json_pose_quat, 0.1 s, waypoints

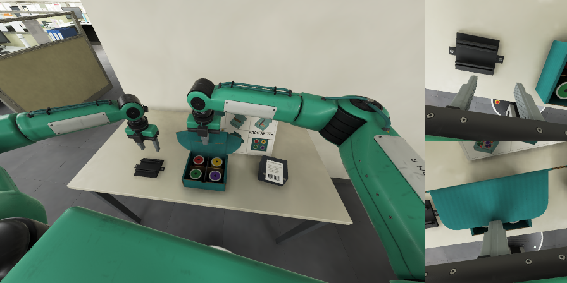R 507 144 242, 9 1 -100, 12 -99 0, 0. L 470 393 173, 0 0 -100, 12 -99 0, 59. Base. Head 14 46. Camera 133 23 650, 67 17 -72, 24 -97 0
{"right": {"position": [0.507, 0.144, 0.242], "rotation": [0.003, -0.997, -0.062, -0.046], "gripper": 0.000}, "left": {"position": [0.470, 0.393, 0.173], "rotation": [0.000, -0.998, -0.060, 0.001], "gripper": 0.059}, "base": [0.000, 0.000, 0.000], "head": [0.244, 0.805]}

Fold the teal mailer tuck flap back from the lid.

{"right": {"position": [0.524, 0.117, 0.292], "rotation": [0.004, -0.997, -0.064, -0.042]}, "head": [0.247, 0.805]}
